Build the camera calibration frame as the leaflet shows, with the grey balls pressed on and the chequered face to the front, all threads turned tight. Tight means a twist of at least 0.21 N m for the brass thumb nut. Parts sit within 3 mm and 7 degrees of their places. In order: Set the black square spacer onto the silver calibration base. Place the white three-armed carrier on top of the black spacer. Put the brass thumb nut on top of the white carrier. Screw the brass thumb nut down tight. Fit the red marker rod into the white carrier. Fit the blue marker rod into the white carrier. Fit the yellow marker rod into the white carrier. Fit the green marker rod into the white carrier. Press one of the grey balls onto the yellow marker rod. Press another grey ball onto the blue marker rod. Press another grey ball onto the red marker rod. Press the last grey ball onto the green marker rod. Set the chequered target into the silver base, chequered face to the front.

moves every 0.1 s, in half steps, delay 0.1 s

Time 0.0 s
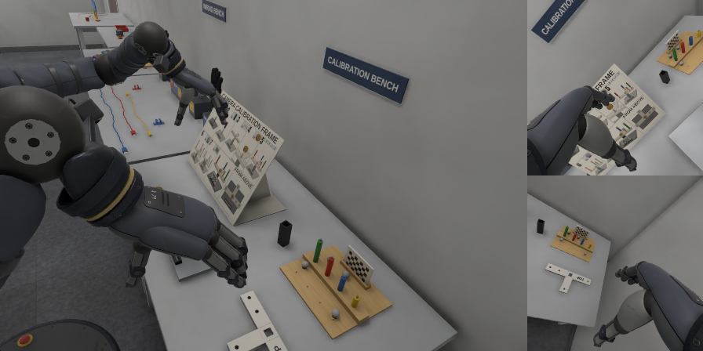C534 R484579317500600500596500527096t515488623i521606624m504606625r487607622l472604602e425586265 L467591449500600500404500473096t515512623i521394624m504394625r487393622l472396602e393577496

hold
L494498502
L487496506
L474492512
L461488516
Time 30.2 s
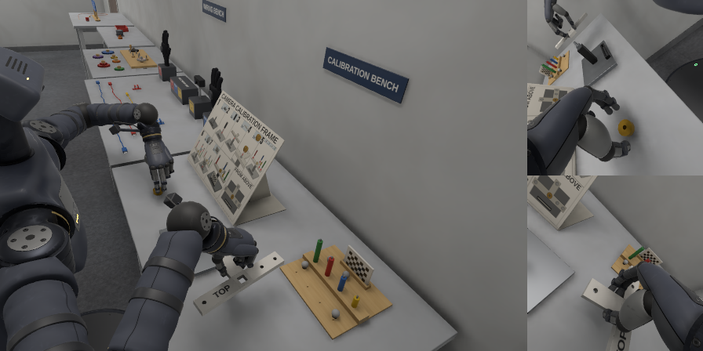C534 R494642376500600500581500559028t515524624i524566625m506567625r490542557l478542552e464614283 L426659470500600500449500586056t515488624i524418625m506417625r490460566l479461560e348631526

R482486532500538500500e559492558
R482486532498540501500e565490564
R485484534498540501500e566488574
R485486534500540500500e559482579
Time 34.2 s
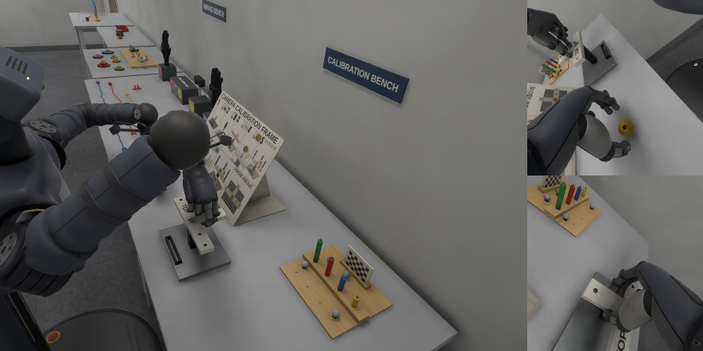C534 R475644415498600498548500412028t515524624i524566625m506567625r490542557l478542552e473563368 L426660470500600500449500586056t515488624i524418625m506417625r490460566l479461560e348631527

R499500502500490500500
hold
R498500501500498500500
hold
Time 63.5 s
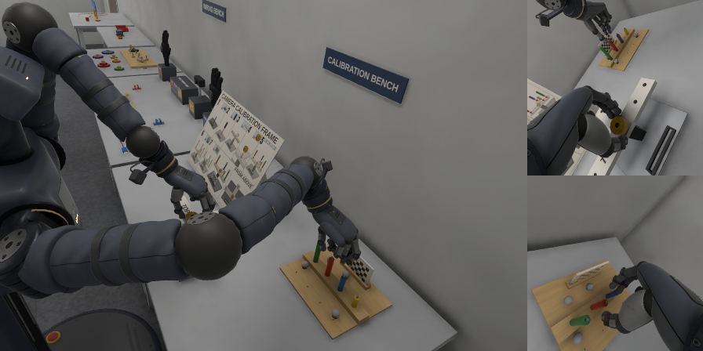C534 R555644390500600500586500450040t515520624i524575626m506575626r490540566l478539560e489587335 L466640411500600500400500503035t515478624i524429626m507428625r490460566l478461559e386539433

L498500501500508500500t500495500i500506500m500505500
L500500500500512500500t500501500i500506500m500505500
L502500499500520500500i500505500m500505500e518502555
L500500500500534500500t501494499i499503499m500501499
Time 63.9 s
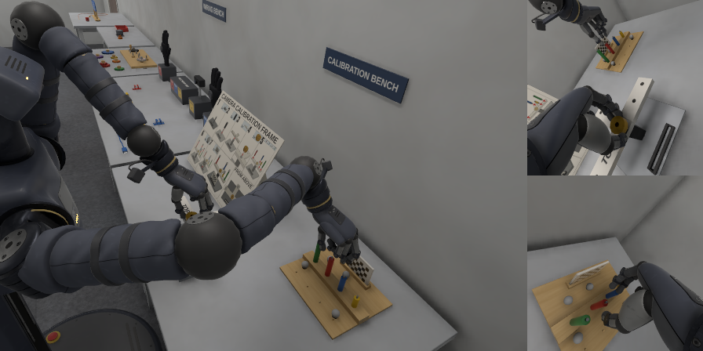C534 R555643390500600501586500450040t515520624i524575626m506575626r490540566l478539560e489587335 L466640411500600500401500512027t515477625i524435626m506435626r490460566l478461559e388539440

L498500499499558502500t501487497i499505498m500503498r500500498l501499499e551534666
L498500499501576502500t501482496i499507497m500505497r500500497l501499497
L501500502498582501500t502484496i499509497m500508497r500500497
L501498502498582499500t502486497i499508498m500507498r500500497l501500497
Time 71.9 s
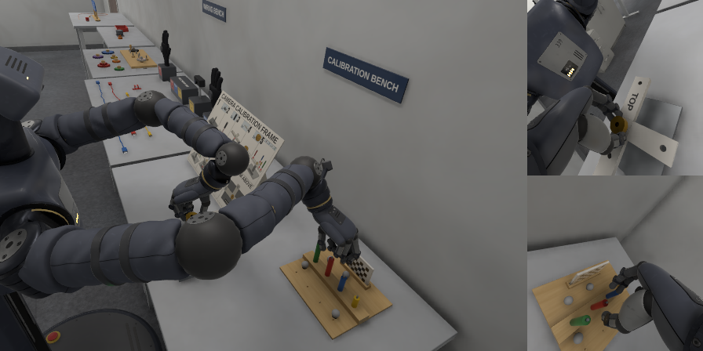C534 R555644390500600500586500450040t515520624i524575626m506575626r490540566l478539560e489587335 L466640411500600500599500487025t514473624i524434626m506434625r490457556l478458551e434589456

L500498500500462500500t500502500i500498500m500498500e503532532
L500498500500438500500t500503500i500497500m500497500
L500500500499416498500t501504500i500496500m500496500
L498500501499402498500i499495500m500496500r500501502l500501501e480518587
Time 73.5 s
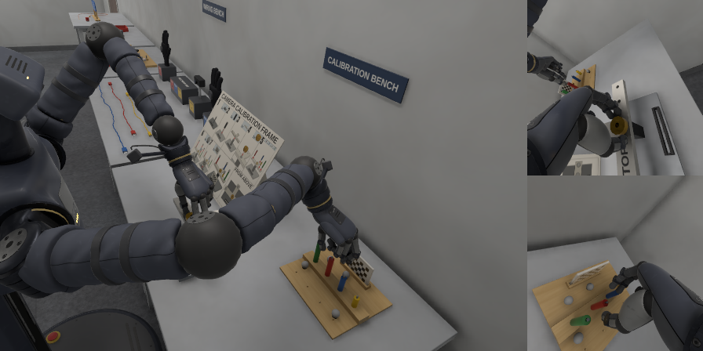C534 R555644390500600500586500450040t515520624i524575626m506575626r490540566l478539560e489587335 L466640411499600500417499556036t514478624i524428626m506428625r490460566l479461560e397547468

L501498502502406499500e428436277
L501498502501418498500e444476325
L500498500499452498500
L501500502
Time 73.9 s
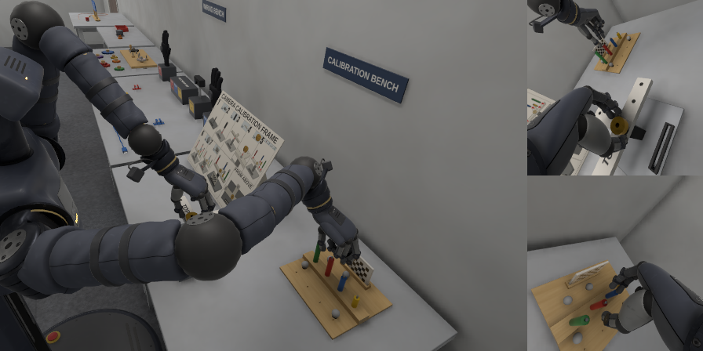C534 R555643390500600501586500450040t515520624i524575626m506575626r490540566l478539560e489587335 L466640411500600500400500505036t514478624i524428626m506428625r490460566l479461560e386539433

hold
hold
hold
hold
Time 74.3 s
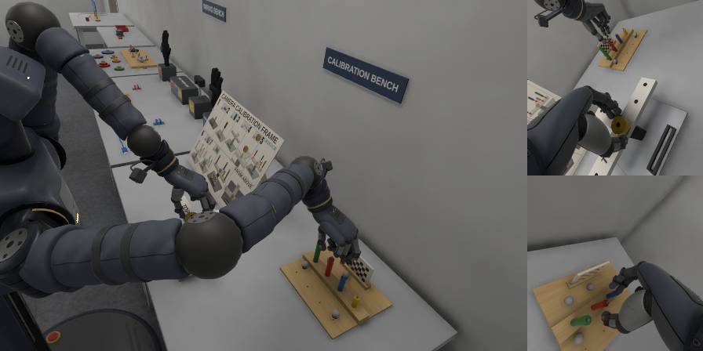C534 R555644390500600500586500450040t515520624i524575626m506575626r490540566l478539560e489587335 L466640411500600500400500504036t514478624i524428626m506428625r490460566l479461560e386539433

Lt501499500i499503499m500501500
L500500500500502500500t501495500i499507499m500509500
L500500500500504500500i500506500m500510500
L500500500500506500500t500495500i500504500m500505500e506500519
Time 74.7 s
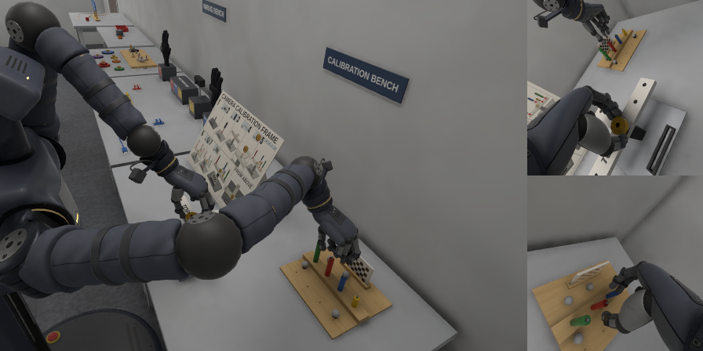C534 R555644390500600500586500450040t515520624i524575626m506575626r490540566l478539560e489587335 L466640411500600500400500506027t515476625i524433625m506435626r490460566l479461560e386539434

L500500500500510500500t500501500i500504500m500500499e509500531
L500500500500522500500t500495499i500501500m500503499e516502554
L500500500500536500500t501489497i499503499m500506498r500500497l500500498e527508592
L498500499500556500500t501485496i499505498m500507498l501500497e553534664
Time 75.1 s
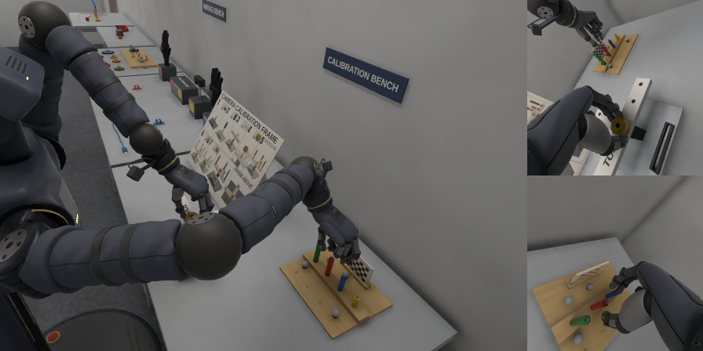C534 R555644390500600501586500450040t515520624i524575626m506575626r490540566l478539560e489587335 L466640411500600500402500521025t515475624i524435625m506435625r490460566l479461559e390540446

L499500498500576500500r500500497
L500500500498584501500t501485496i499507498m499509497r500500497l501499497e574622714
L500500500498584501500r500500497
L500500500500584500500i499507498r500500497l500500498
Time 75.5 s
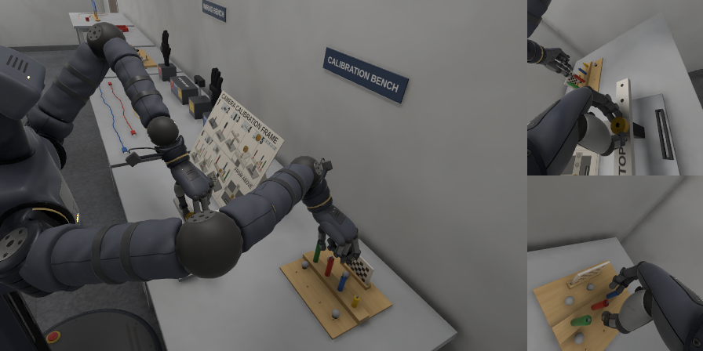C534 R555644390500600500586500450040t515520624i524575626m506575626r490540566l478539560e489586335 L466640411500600500430500571024t516474624i523435625m506436625r490460561l479460555e405562487

L500500500500588500500r500500497l500500498e556646575
L500500500500594500500
L500500500500600500500t499485496r500499497l500499498e560606497
L500500500500606500500
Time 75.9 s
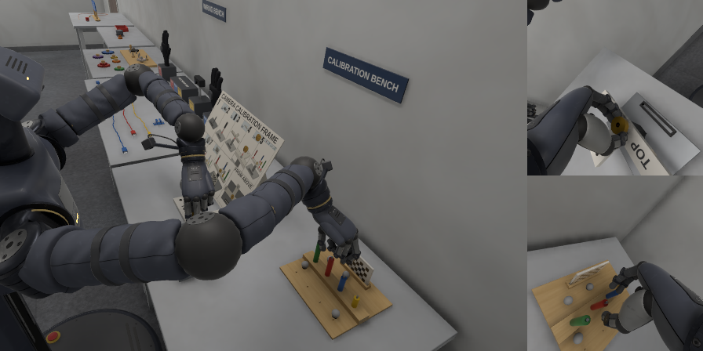C534 R555644390500600500586500450040t515520624i524575626m506575626r490540566l478539560e489587335 L466640411500600501490499599024t516474624i523434625m505436625r490460558l479460553e417589496

L500500500500608500500e566560441
L500500500501610502500t498486496i499508498r500499499l500499499
L500500500500610500500e557518410
L500500500502610499500e546498403
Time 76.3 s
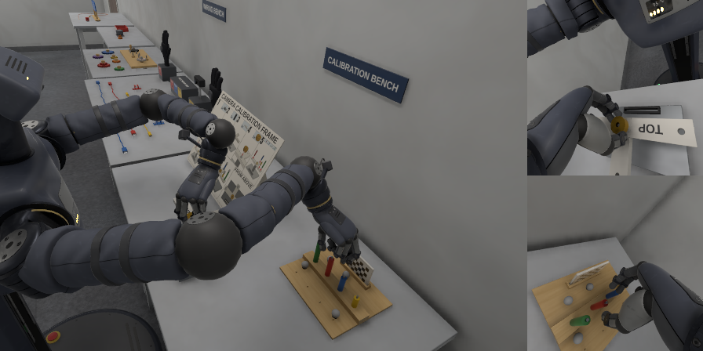C534 R555644390500600500586500450040t515520624i524575626m506575626r490540566l478539560e489587335 L466640411500600499564501577023t516473624i523434625m505436625r490458557l478458552e429600482

L500500500502608499500t498486497r499499499l500500499
L499500498502606499500e532488403
L500500500502590499500e516472422
L500500500504568499500e503456441
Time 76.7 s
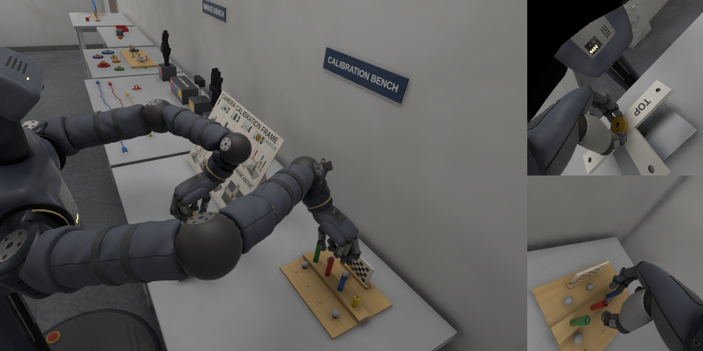C534 R555644390500600500586500450040t515520624i524575626m506575626r490540566l478539560e489587335 L466640411500600499599501513024t515473624i523434625m505436625r490458556l478458551e435597464

L500500500504538499500e497462463
L500500500502514499500
hold
hold
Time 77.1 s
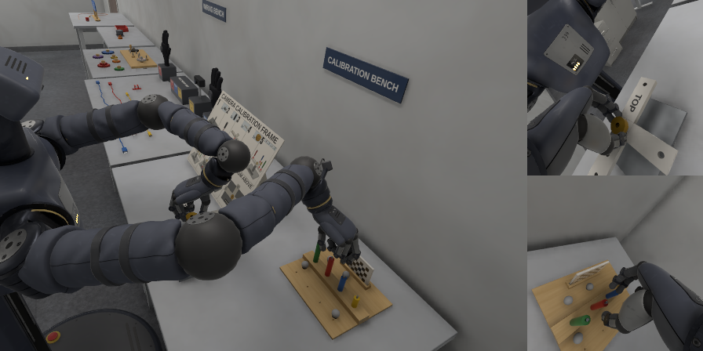C534 R555644390500600500586500450040t515520624i524575626m506575626r490540566l478539560e489587335 L466640411500600500600500496024t514474624i523435625m505436625r490458556l478458551e435593459

L499498498500490500500t500492498i500504499m500505498
L499496498500476500500t500499500i500501500m500501500
L500498500500454500500t500501500i500499500m500499500
L500498500499430498500t500502500i499497500m500497500e490512557
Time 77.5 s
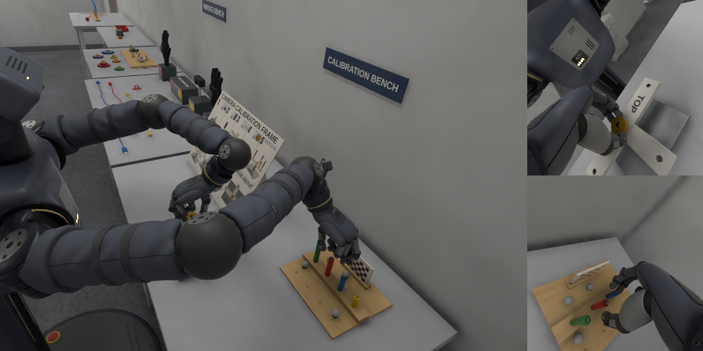C534 R555644390500600500586500450040t515520624i524575626m506575626r490540566l478539560e489587335 L466640411500600500599500514026t514475625i524434625m505434626r490458556l478458551e434593463

L500500500499410498500t501503500i499496500m500496500
L501500502500398500500t501504500i500495500m500494500r500501502l500501501e470520595
L499500502500392500500t501502500i501496500r500501504l500501504
L498500501498390501500i501498500l501502506e449490594
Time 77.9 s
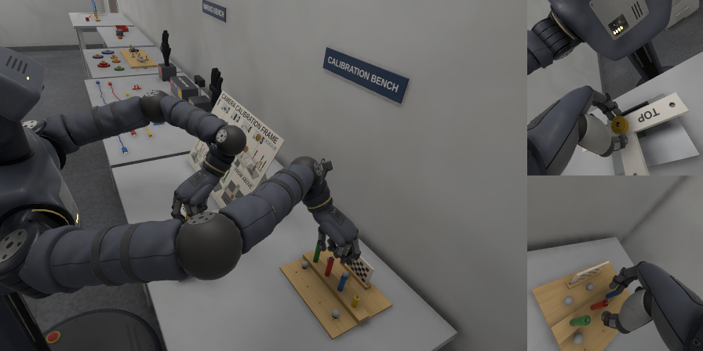C534 R555644390500600500586500450040t515520624i524575626m506575626r490540566l478539560e489587335 L466640411500600501565499576036t515479625i523428625m506428626r490459558l478459552e429596481

L500498500498390501500m501499500r500501506l501500504
L500500500499390498500l500500503e434446567
L498500501499390498500r500501505l500500502
L498500501499390498500r500500502e429394515
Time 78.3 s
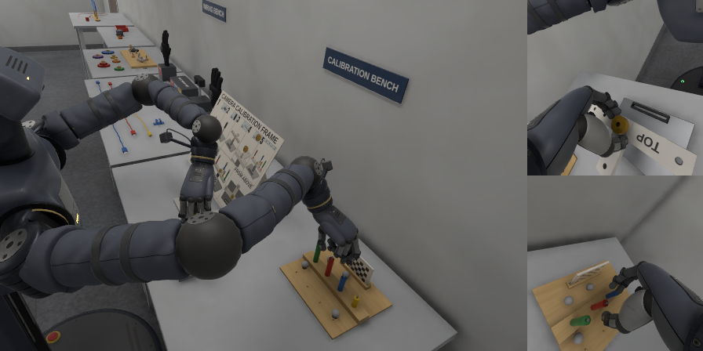C534 R555644390500600500586500450040t515520624i524575626m506575626r490540566l478539560e489587335 L466640411500600501490499600036t515479624i524428625m506427626r490460564l478460557e416585495

L499500498499396498500r500500502l501500501e431366472
L499500498499402498500l501500501
L498500499498422499500e440364397
L498502501498446501500e457406404
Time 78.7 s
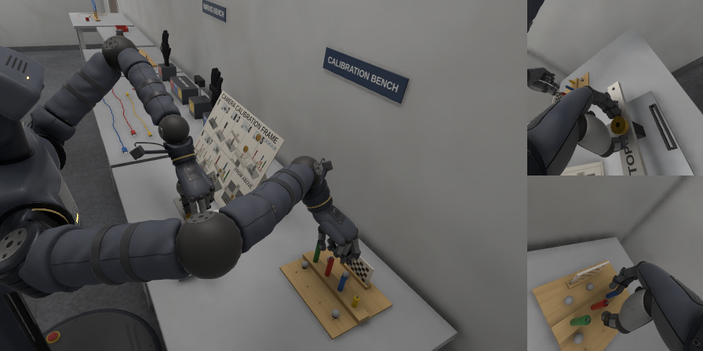C534 R555644390500600500586500450040t515520624i524575626m506575626r490540566l478539560e489587335 L466640411500600500429500570036t515479624i524428625m506427626r490460566l479460559e402557482

L501502502500470500500l500501501e479454442
L502502501500488500500
hold
hold
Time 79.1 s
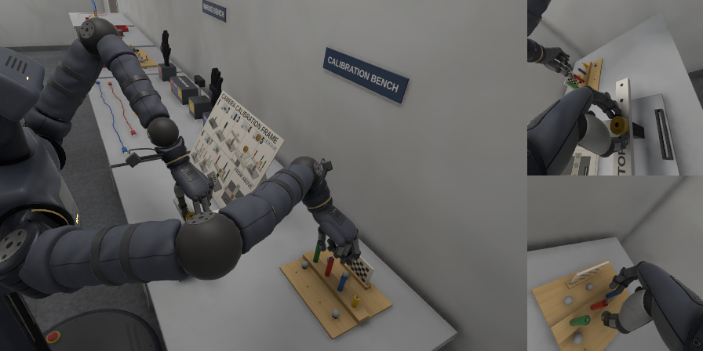C534 R555644390500600500586500450040t515520624i524575626m506575626r490540566l478539560e489587335 L466641411500600500420500560036t515479624i524428625m506427626r490460566l478461559e399551475

L498500499500502500500t500498500i500502500m500503500
L498500501500504500500t500495500i500510500m500506500
L501500502500508500500t500495500i500505500m500506500
L500500500500510500500t500495500i500506500m500506500
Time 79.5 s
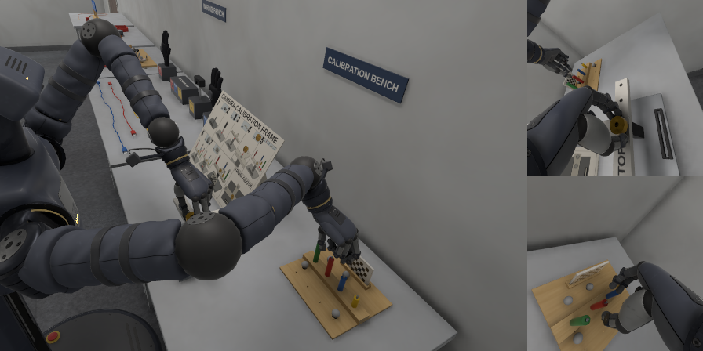C534 R555644390500600500586500450040t515520624i524575626m506575626r490540566l478539560e489587335 L466641411500600500422500562028t515476625i524434626m506433626r490460566l478461559e400552477

L500500500500520500500t500497499i500502499m500502499
L499500498500536500500t500492498i499505499m500503498r500500498l501500499
L500500500500560500500t501486496i499507498m500506497r500500497l501500497e545610589
L501500502500582500500t501483496i499508498
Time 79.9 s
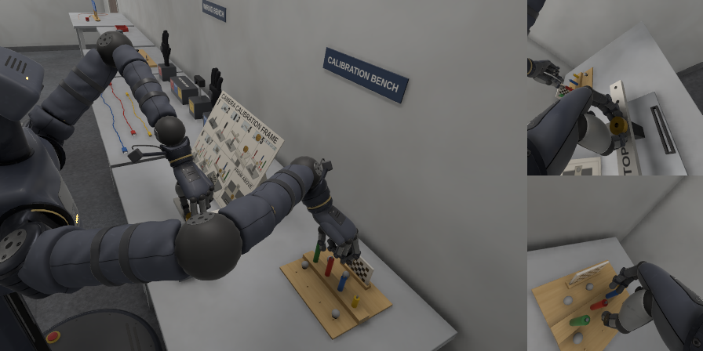C534 R555644390500600500586500450040t515520624i524575626m506575626r490540566l478539560e489587335 L466641411500600500441500581025t515475624i524435625m506435625r490460564l479461558e407567490

L501500502500596500500i499508498m500507498r500500497l501499497e560636547
L501500502500600500500r500500497
L500500500500602500500i498510497l501499498e563586473
L500500500500602500500r500500497l500500498
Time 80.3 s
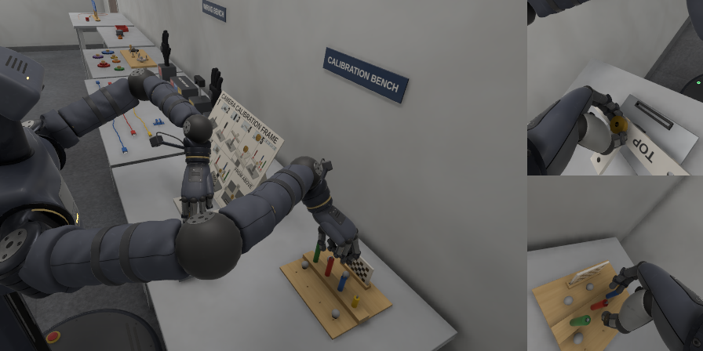C534 R555644390500600500586500450040t515520624i524575626m506575626r490540566l478539560e489587335 L466641411500600500509500600024t516473624i524434626m507434625r490460561l479460555e419591494

L500500500500602500500e559542432
L500500500500602500500t500486496r500499497l500500498
L500500500502602499500e550514410
L500500500502602499500
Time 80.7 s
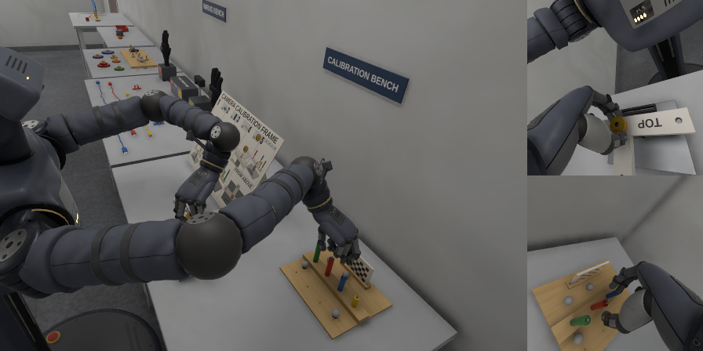C534 R555644390500600500586500450040t515520624i524575626m506575626r490540566l478539560e489587335 L466641411500600499574501567024t516473624i524434625m507434625r490459558l479460553e431599479

L500500500502602499500r500499498l500499499e535498406
L500500500502600499500e522478412
L500500500503584497500e508456429
L500500500503562497500t499485496m499507497r500498499l500499499e496442445
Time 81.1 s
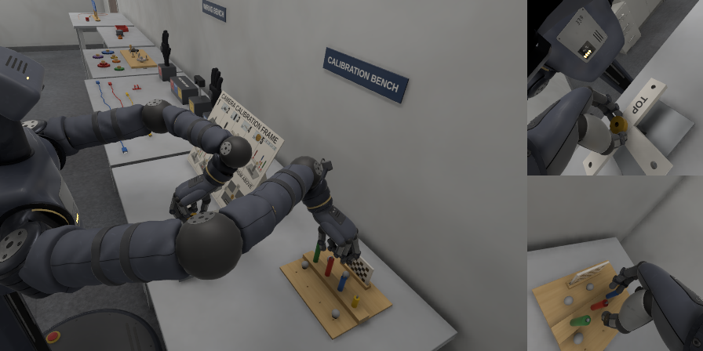C534 R555644390500600500586500450040t515520624i524575626m506575626r490540566l478539560e489587335 L466641411500600499600500504024t516473624i524435625m507435625r490459556l478459552e435596462

L501500502502536499500
hold
hold
hold
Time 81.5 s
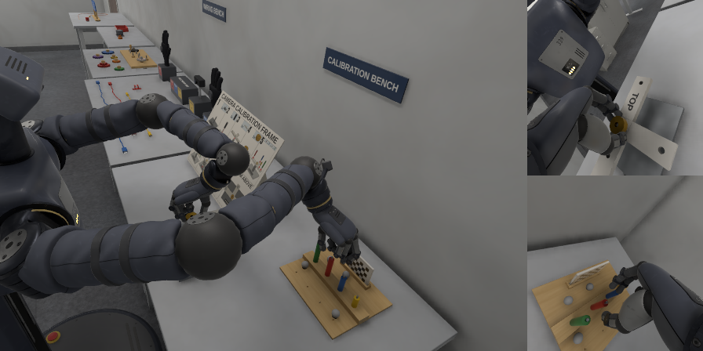C534 R555644390500600500586500450040t515520624i524575626m506575626r490540566l478539560e489587335 L466641411499600500599501488024t515473624i524435625m506435625r490457556l478458551e435591458

Lt500489497i499507498m500505498
L500502500t500496499i500502499m500502499
Lt500501500i500499500m500499500
L500500500t500502500i500498500m500498500
Lt500503500i500497500m500497500
L500498500t500504500i500496500m500496500
L500496500t500502500e497490497
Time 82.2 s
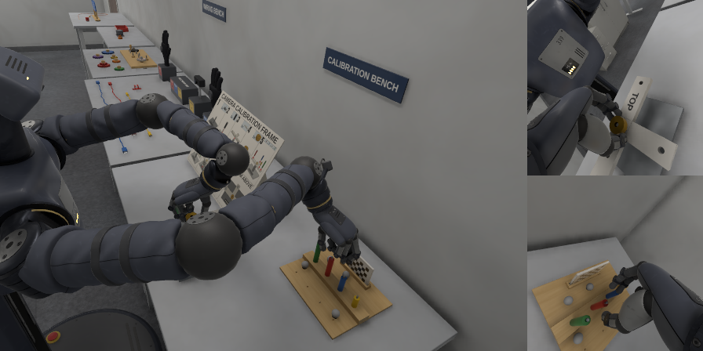C534 R555644390500600500586500450040t515520624i524575626m506575626r490540566l478539560e489587335 L466641411500600500599500488031t515477624i524431625m506431625r490457556l478458551e435591458

L500492500i500498500m500498500r500502504l500502504e496486495
L500480500i500499500l500501503e494478493
L499470504500496500500r500502507l501502506e491470497
L497468524500488500500l501500503
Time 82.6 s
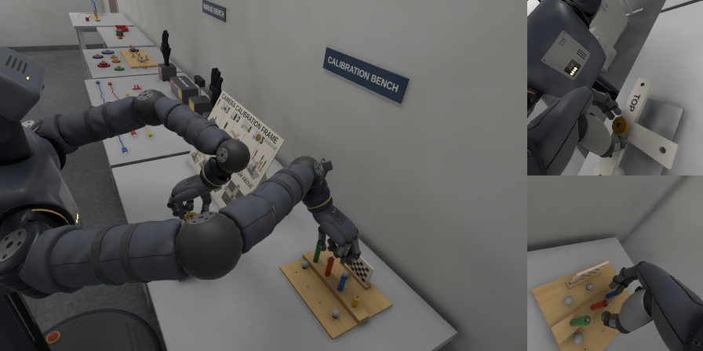C534 R555644390500600500586500450040t515520624i524575626m506575626r490540566l478539560e489586335 L466637412500600500599500489034t515478624i524429625m506429625r490459560l478460555e433586457

L493472546500480500500l500500503
L491480569500474500500r500500502l500500502e483506576
L490492584500470500500r500500502e479516592
L490504584500470500500r500500502e474514587
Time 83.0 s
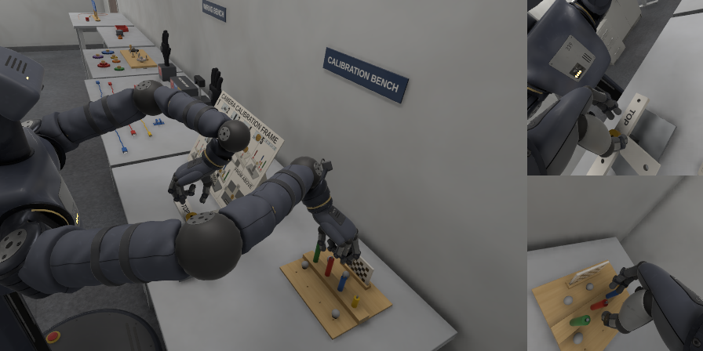C534 R555644390500600500586500450040t515520624i524575626m506575626r490540566l478539560e489587335 L465633425500600500600500507034t515478624i524429625m506429625r490460565l478460558e430586471

L490512572500474500500l500500501e473508571
L493518552500478500500e480510552
L496522537500484500500e484510538
L498520521500488500500l501501501
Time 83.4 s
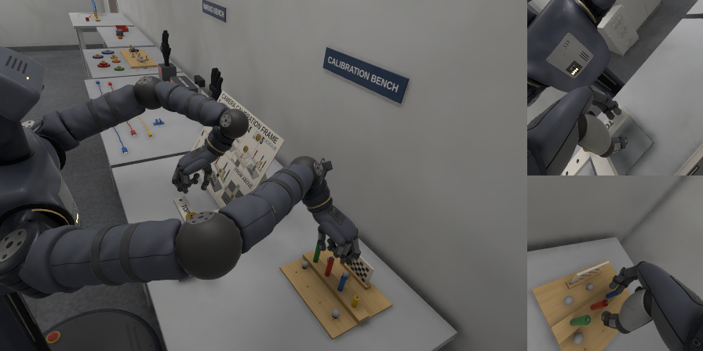C534 R555643390500600500586500450040t515520624i524575626m506575626r490540566l478539560e489587335 L463637437500600500597500524034t515478624i524429625m506429625r490460566l478460559e425588484

L498516509
L499508502501496502500
hold
L500500500500500500500
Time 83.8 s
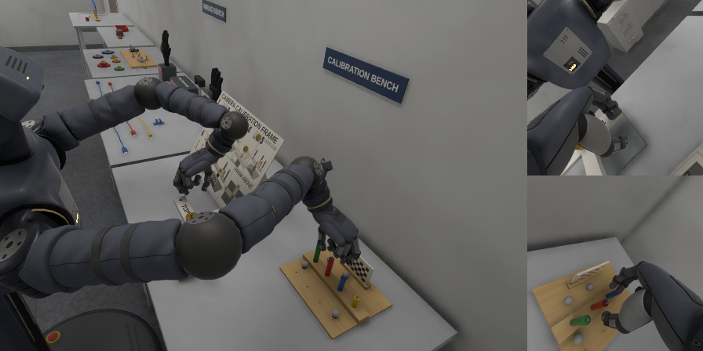C534 R555644390500600500586500450040t515520624i524575626m506575626r490540566l478539560e489587335 L463639438500600500596500527034t515478624i524429625m506429625r490460566l479461560e425590485

hold
Lt500496500i500504500m500504500
L500502500t500495500i500505500
Li500505500m501505500
L499504498t500496500i500505500m501505500
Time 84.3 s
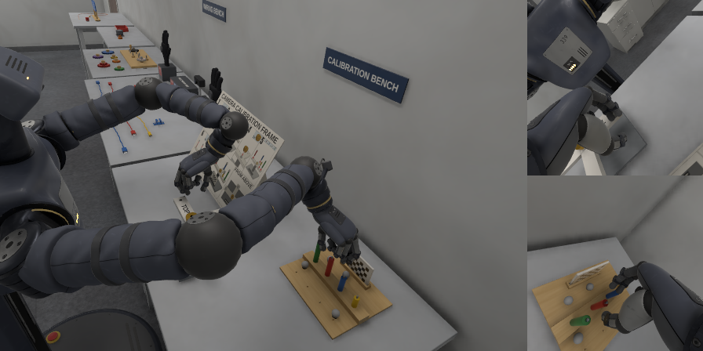C534 R555644390500600500586500450040t515520624i524575626m506575626r490540566l478539560e489587335 L463639439500600500596500527026t515474624i524433625m506433625r490460566l479461560e425590485

L499504498t500496500i500505500m500505500
L500506500t500496500i500505500m500505500
Lt500496500i500505500m500505500
L498506501t500496500i500505500m500505500
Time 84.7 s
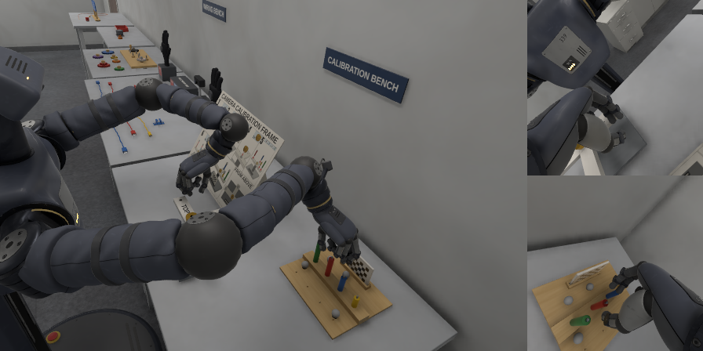C534 R555644390500600500586500450040t515520624i524575626m506575626r490540566l478539560e489587335 L463640438500600500596500527015t515469624i524439626m507439625r490460566l479461560e425590485

L498506501t500496500i500506500m500505500
L500508500t500496500i500506500m500505500
L500508500t500496500i500506500m500505500
L500508500t500496500i500505500m500505500
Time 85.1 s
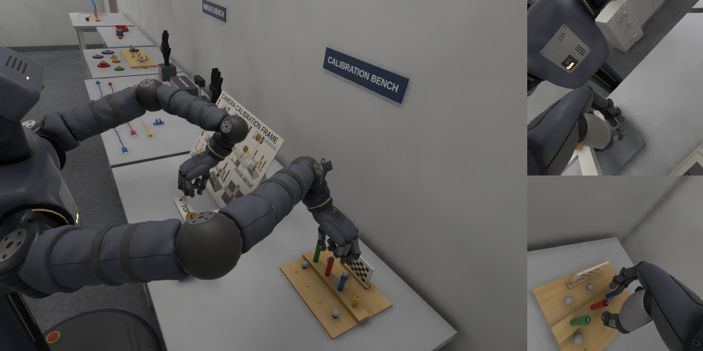C534 R555644390500600500586500450040t515520624i524575626m506575626r490540566l478539560e489587335 L463642438500600500596500527003t515464624i524447626m507446625r490460566l479461560e425591486

L500510500t500496500m500504500
L500512500t500496500
L498514501t500495500
L495510497t500498499i499502499m500502499
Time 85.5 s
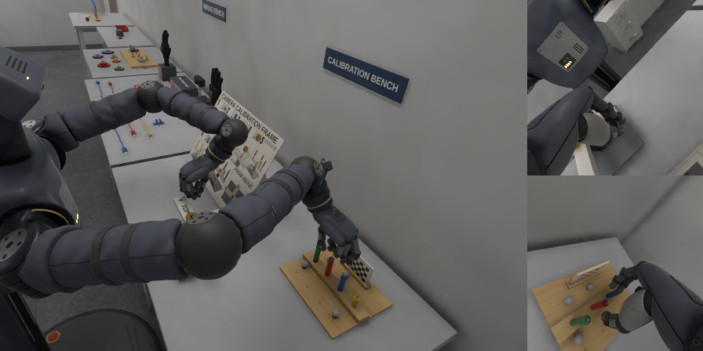C534 R555644390500600500586500450040t515520624i524575626m506575626r490540566l478539560e489587335 L463644438500600500596500527000t515460625i524449626m507449626r490460566l479461560e425593486

L493504496t501492497i499504498m499504498r500500499l500499498
L490500495i499504498r500500497l501500497e496492501
L493500496t500496499i499501499m500502499l501500497
L495500497r500500497l500500497
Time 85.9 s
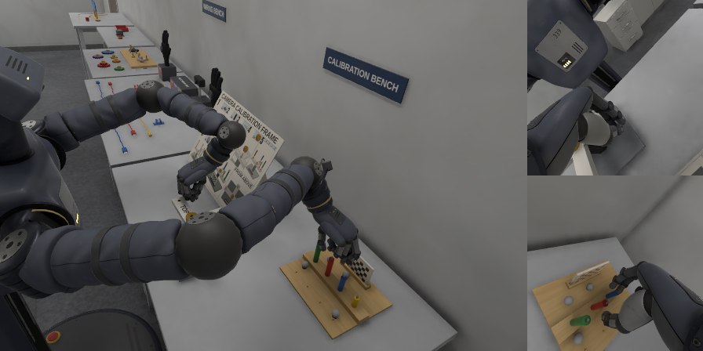C534 R555644390500600500586500450040t515520624i524575626m506575626r490540566l478539560e489587335 L461645437500600500596500527000t515459624i524450625m506451625r491460563l480461557e425592486

Lr500500497
L498500499r499499498l500499499
L498500501l500499499
L505498503
L511494507
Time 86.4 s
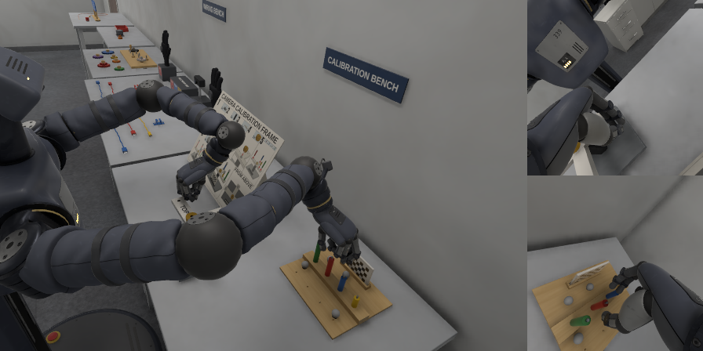C534 R555644390500600500586500450040t515520624i524575626m506575626r490540566l478539560e489587335 L461645437500600500596500527000t515459624i523450625m507451625r490459561l479460555e425592486

L511478507
L508466506
L504474501
hold
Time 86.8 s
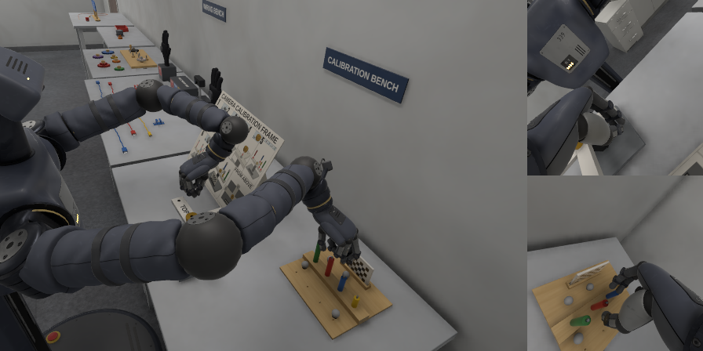C534 R555644390500600500586500450040t515520624i524575626m506575626r490540566l478539560e489587335 L463640439500600500596500527000t515459624i523450625m507450625r490459561l479460555e425591485

hold
hold
L500490500t500499500i500499501m500499500
L499480498t500511501i502488502m501487501r500500502l500500502e498484494
L501480481500504500500t500524501i503475502m500477501r500501505l500501504
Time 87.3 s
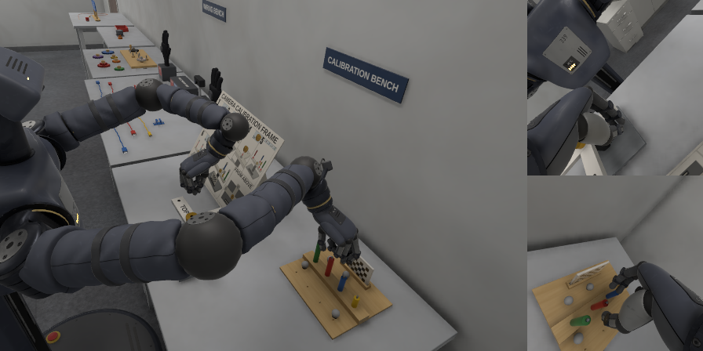C534 R555644390500600500586500450040t515520624i524575626m506575626r490540566l478539560e489587335 L464638439500600500596500527000t515459624i523448626m507449625r490459561l479460555e425589485

L503486460500508500500t500526500i500477500m499473500
L507484439500512500500t500518499i499482498r500500502l501501503
L509480426500514500500r500500501e530508441
L508480421500514500500
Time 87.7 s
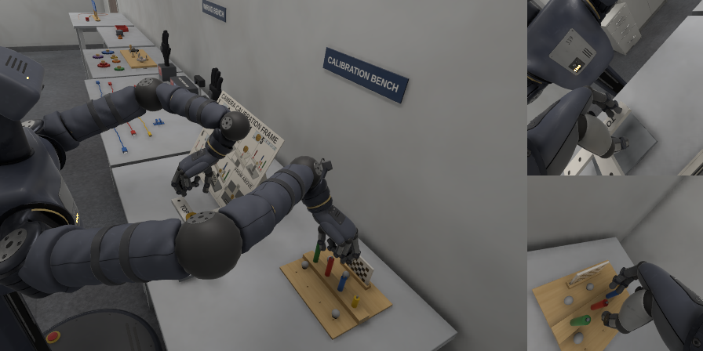C534 R555644390500600500586500450040t515520624i524575626m506575626r490540566l478539560e489587335 L464635429500600500598500521049t515486625i524422626m506421626r490460565l479461559e429589475

L506482423500514500500
L506492436500512500500
L504504451500510500500e510498451
L502514472499508498500
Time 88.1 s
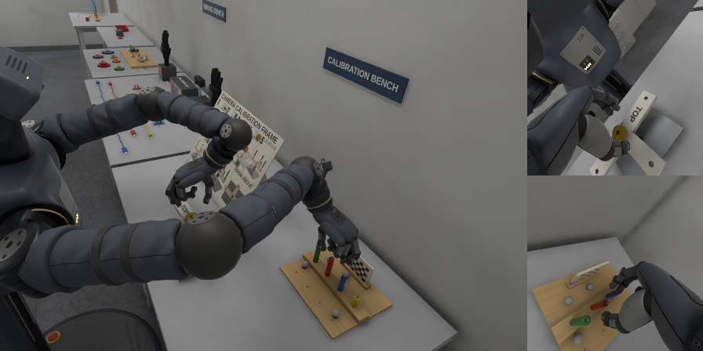C534 R555644390500600500586500450040t515520624i524575626m506575626r490540566l478539560e489587335 L466632414499600500599501511053t515487624i524419625m506420625r490460566l479461560e434589462

L500514487
L499510498500502500500
hold
L500500500
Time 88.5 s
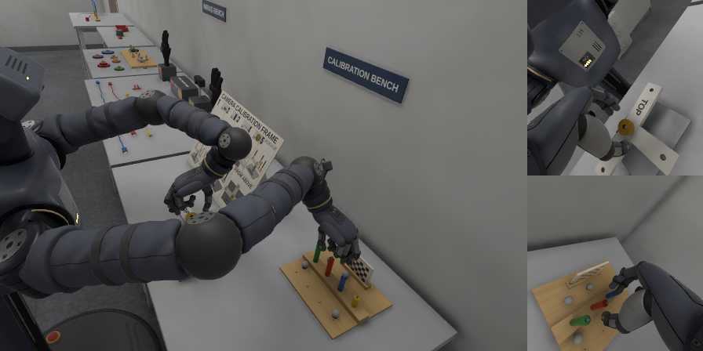C534 R555644390500600500586500450040t515520624i524575626m506575626r490540566l478539560e489587335 L466635411500600500600500508053t515487624i524419625m506420625r490460566l479461560e434590461

hold
L500500500500496500500
L498500501500480500500
L498500501500458500500
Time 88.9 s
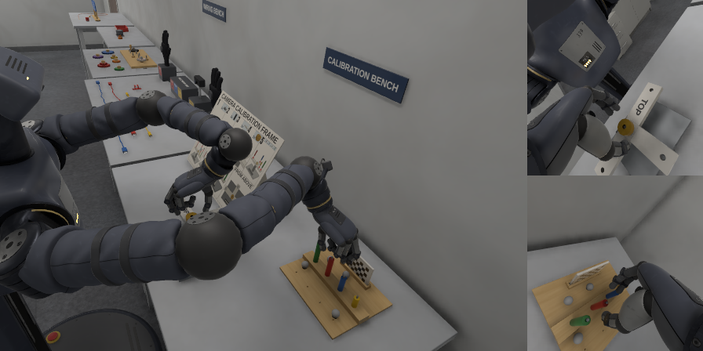C534 R555644390500600500586500450040t515520624i524575626m506575626r490540566l478539560e489587335 L466635411500600500599500511053t515487624i524419625m506420625r490460566l479461560e434590462

L501500502499428498500
L501500502499402498500e476512588
L499498502498390501500e468518601
L499498502498388501500
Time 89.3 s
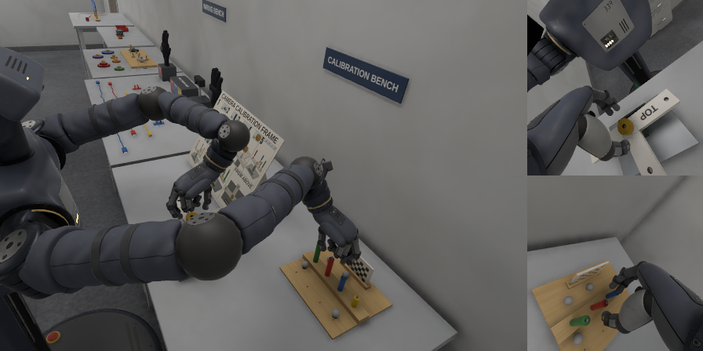C534 R555644390500600500586500450040t515520624i524575626m506575626r490540566l478539560e489587335 L466635411500600501578499563053t515487624i524419625m506420625r490460566l479461560e429592478

L500498500498386501500e440478593
L500498500499386498500
L498498499499386498500e425430556
L498498499498388499500e422402525
